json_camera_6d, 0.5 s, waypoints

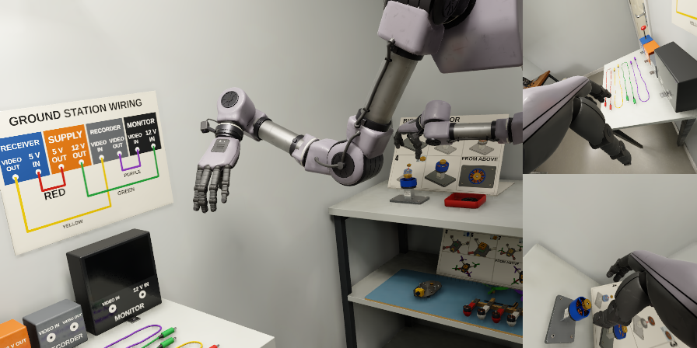R 502 -82 1726, 18 74 65, -50 -50 71, 70, tips 15 4 124, 24 89 126, 5 90 125, -11 40 66, -27 38 59. L -107 55 1139, 3 97 23, 39 -23 89, 96, tips 15 12 123, 26 -105 124, 5 -106 125, -16 -106 122, -40 -102 103. Base. Camera 516, -12 -97 -19
{"right": {"position": [0.502, -0.082, 1.726], "rotation": [-0.843, 0.459, -0.279, -0.504, -0.498, 0.706], "gripper": 0.070, "thumb": [0.015, 0.004, 0.124], "index": [0.024, 0.089, 0.126], "middle": [0.005, 0.090, 0.125], "ring": [-0.011, 0.040, 0.066], "little": [-0.027, 0.038, 0.059]}, "left": {"position": [-0.107, 0.055, 1.139], "rotation": [-0.920, -0.060, 0.386, 0.390, -0.226, 0.893], "gripper": 0.096, "thumb": [0.015, 0.012, 0.123], "index": [0.026, -0.105, 0.124], "middle": [0.005, -0.106, 0.125], "ring": [-0.016, -0.106, 0.122], "little": [-0.040, -0.102, 0.103]}, "base": [0.000, 0.000, 0.000]}

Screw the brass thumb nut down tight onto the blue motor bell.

{"done": true}
